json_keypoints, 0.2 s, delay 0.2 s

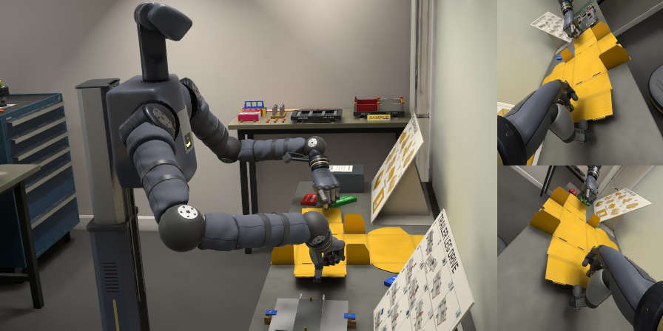R 477 -213 33, 3 14 -99, 28 95 15, 27, tips 16 18 106, 16 76 108, 6 43 74, -10 40 66, -21 39 60. L 490 228 33, 3 -15 -99, -22 96 -15, 27, tips 16 -18 106, 16 -77 108, 6 -43 74, -9 -40 66, -21 -39 60. Base. Camera 447 -1646 736, -9 96 -28, 100 8 -6
{"right": {"points": [472.9, -230.1, 151.7, 470.3, -235.2, 29.5, 483.7, -190.5, 36.5], "thumb": [16.5, 17.6, 106.3], "index": [16.2, 76.1, 107.6], "middle": [6.1, 43.4, 74.2], "ring": [-10.1, 40.1, 66.1], "little": [-21.2, 39.1, 59.6]}, "left": {"points": [486.8, 246.4, 151.4, 485.0, 251.3, 29.2, 495.7, 205.7, 36.4], "thumb": [16.4, -17.6, 106.3], "index": [16.1, -76.6, 108.0], "middle": [6.0, -43.4, 74.4], "ring": [-9.5, -40.0, 65.8], "little": [-21.3, -38.8, 60.0]}, "base": [0.0, 0.0, 0.000]}

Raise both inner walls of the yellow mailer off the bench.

{"right": {"points": [471.7, -248.3, 118.7, 470.2, -244.0, -3.5, 483.5, -200.4, 6.8], "thumb": [16.7, 18.0, 106.8], "index": [15.9, 76.0, 107.6], "middle": [6.1, 43.5, 74.3], "ring": [-10.4, 40.2, 65.7], "little": [-20.8, 39.2, 58.7]}, "left": {"points": [488.2, 264.5, 119.5, 485.8, 260.9, -2.8, 496.5, 215.7, 7.6], "thumb": [15.8, -17.3, 106.6], "index": [16.0, -76.7, 108.0], "middle": [6.0, -43.4, 74.6], "little": [-21.2, -38.7, 60.0]}, "base": [-0.2, 0.0, 0.000]}
